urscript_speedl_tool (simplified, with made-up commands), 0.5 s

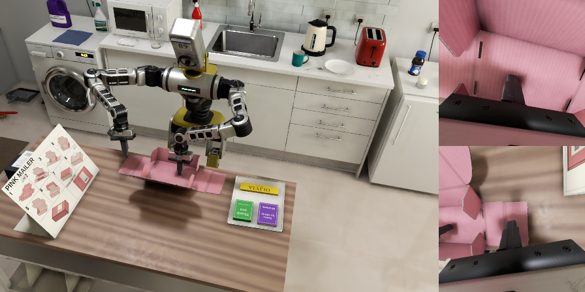R -417 1279 1411, 11 93 -34, -99 14 9, 0. L -153 1357 1361, -5 98 -19, -97 0 25, 0. Base. Camera 1373, 2 65 76, 100 -3 0

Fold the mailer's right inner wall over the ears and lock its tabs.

right: speedl(in_tool([-0.057, 0.088, 0.073, -0.29, -0.31, 0.20]), a=5)
right: rq_move(254)
left: speedl(in_tool([0.000, 0.000, 0.000, 0.00, 0.00, 0.00]), a=5)
left: rq_move(253)
set_base([0.000, 0.000, 0.000])
